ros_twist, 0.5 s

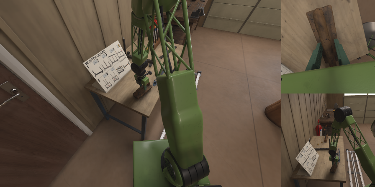R 610 133 808, 3 -13 -99, -73 -68 7, 36. Base. Camera 15 190 1488, 62 -4 -78, -6 -100 0

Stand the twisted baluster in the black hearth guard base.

twist: {linear: {x: 0.000, y: 0.004, z: 0.032}, angular: {x: 0.00, y: 0.00, z: 0.00}}
gripper: {position: 0.040}
cmd_vel: {linear: {x: 0.000, y: 0.000}, angular: {z: 0.000}}
